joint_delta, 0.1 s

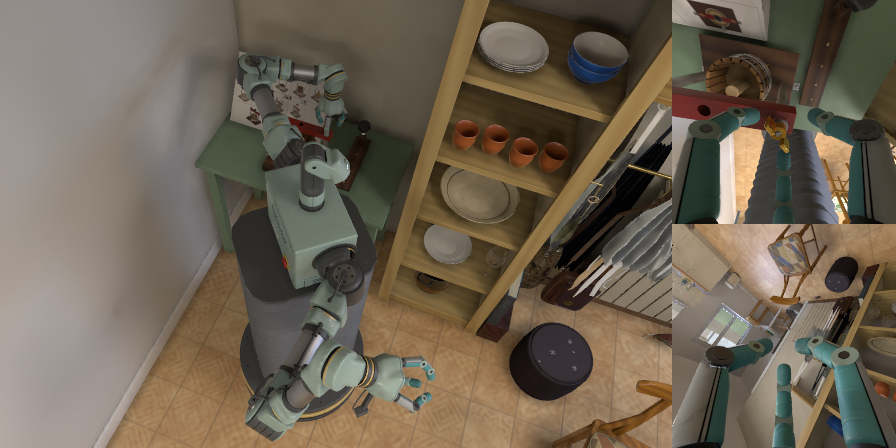R joints 97 140 -26 120 155 -115 -48, 86 -540 622, 78 -27 -56, 26 96 -11, 30, tips 0 -23 147, 20 11 147, -20 11 147. L joints 55 102 -63 117 -117 99 -14, 274 529 271, -3 0 -100, 100 -1 -3, 62, tips 0 39 146, 34 -20 146, -34 -20 147. Torso joints 447. Base. Camera -256 -749 1713, 23 50 -84, 94 -34 6

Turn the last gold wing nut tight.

R500500500500500500500501t500500500i500501500m500501500 L507519530516507533487501t500500501i500500500m500500500 B500500500
